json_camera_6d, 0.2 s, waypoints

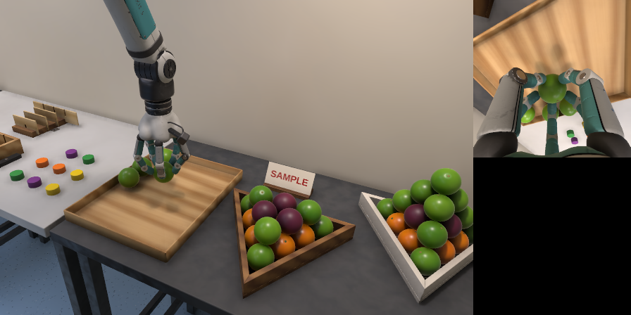R -181 23 877, -3 87 49, -97 -14 18, 45, tips 0 -30 146, 29 -9 146, 18 25 146, -18 25 146, -29 -9 146. Base. Camera 1404, 4 -87 -49
{"arm": {"position": [-0.181, 0.023, 0.877], "rotation": [-0.223, 0.475, -0.851, -0.974, -0.139, 0.178], "gripper": 0.045, "thumb": [0.000, -0.030, 0.146], "index": [0.029, -0.009, 0.146], "middle": [0.018, 0.025, 0.146], "ring": [-0.018, 0.025, 0.146], "little": [-0.029, -0.009, 0.146]}, "base": [0.000, 0.000, 0.000]}

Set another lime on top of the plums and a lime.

{"arm": {"position": [-0.100, 0.019, 0.829], "rotation": [-0.217, 0.473, -0.854, -0.976, -0.136, 0.173], "gripper": 0.030, "thumb": [0.000, -0.019, 0.142], "index": [0.014, -0.005, 0.140], "middle": [0.009, 0.012, 0.140], "ring": [-0.010, 0.013, 0.140], "little": [-0.015, -0.005, 0.140]}, "base": [0.001, 0.000, 0.000]}
